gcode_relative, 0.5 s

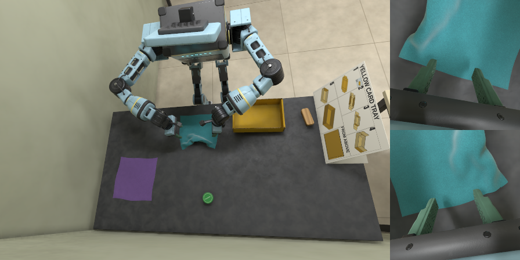R 547 -140 848, 0 29 -96, 100 -1 0, 61. L 548 64 850, 1 -28 -96, -100 0 -1, 61. Base. Camera 1005 218 2036, -36 -20 -91, -2 98 -21

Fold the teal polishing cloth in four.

T1 G91 G1 X0.6 Y0.6 Z-28.9 A-1.7 B0.3 C0.0 S60.6
T2 G91 G1 X-2.3 Y0.4 Z-29.3 A1.6 B0.0 C0.0 S60.2
